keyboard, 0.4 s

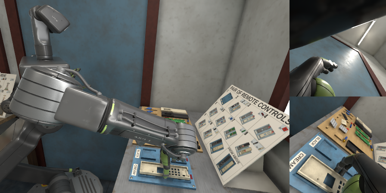R 102 404 408, 1 100 0, 8 0 100, 43, tips 15 18 124, 24 77 125, 6 77 125, -10 43 56, -22 42 50. L -369 233 928, 82 -49 29, 50 86 6, 96, tips 15 12 123, 21 -106 124, 4 -106 125, -13 -107 122, -28 -104 102. Base. Camera 435, 3 33 94, 100 -8 0

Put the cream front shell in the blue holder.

R> f3 x15
